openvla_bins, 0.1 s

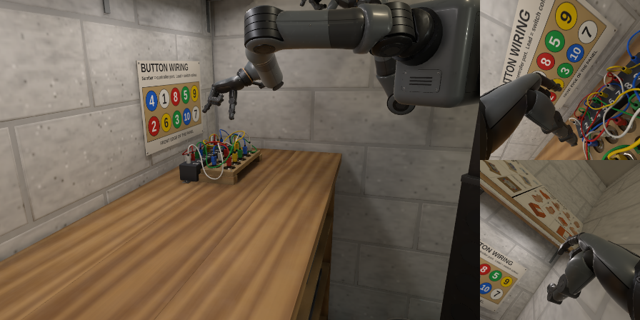R 248 -521 1207, -74 48 48, -55 -84 0, 43, tips 17 6 119, 27 87 120, 6 44 75, -13 40 67. L -78 -167 1183, -33 94 -5, 90 30 -32, 65, tips 17 9 123, 29 -101 125, 6 -44 75, -13 -40 67. Base. Camera 1226, -2 -96 -27

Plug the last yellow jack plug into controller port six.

128 128 128 128 128 128 115 128 128 128 128 128 128 128 128 128 128 128 128 131 129 119 128 128 128 173 128 128 128 128 128 128 128 128 128 128 128 128 128 128 128
